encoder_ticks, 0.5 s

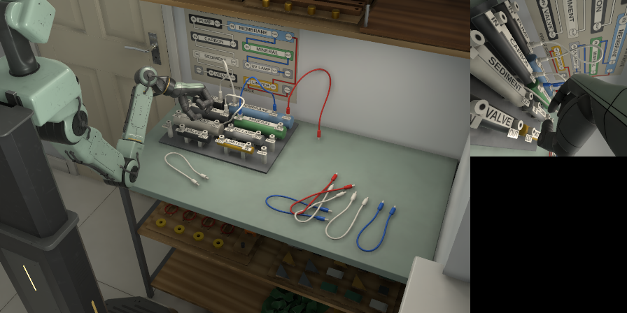R joints -9 24 108 -50 -97 -8, 638 -101 143, -16 -64 -75, 94 -33 8, 8, tips 22 37 128, 24 74 130, 8 53 89, -13 49 80. Torso joints 582. Base. Camera -678 -902 1249, 67 35 -65, 43 -90 -4
1950,2319,3275,1473,941,1956,8,22,37,128,24,74,130,8,53,89,-13,49,80,582,0,0,2048

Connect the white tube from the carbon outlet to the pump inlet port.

2025,2313,3219,1586,1101,2104,7,22,38,128,24,75,130,8,53,89,-13,48,80,582,0,0,2048
